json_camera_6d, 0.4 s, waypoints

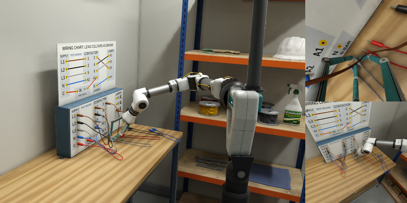R -240 218 1822, -59 73 33, 77 64 -4, 25, tips 0 -20 199, 17 8 199, -17 8 199. Base. Camera 1525, 5 -97 -24
{"arm": {"position": [-0.240, 0.218, 1.822], "rotation": [0.243, -0.226, 0.943, 0.767, 0.640, -0.045], "gripper": 0.025, "thumb": [0.000, -0.020, 0.199], "index": [0.017, 0.008, 0.199], "middle": [-0.017, 0.008, 0.199]}, "base": [0.000, 0.000, 0.000]}

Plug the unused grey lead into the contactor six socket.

{"arm": {"position": [-0.240, 0.222, 1.823], "rotation": [0.242, -0.227, 0.943, 0.769, 0.638, -0.044], "gripper": 0.006, "thumb": [0.000, -0.020, 0.199], "index": [-0.007, -0.004, 0.189], "middle": [0.007, -0.004, 0.189]}, "base": [0.000, 0.000, 0.000]}
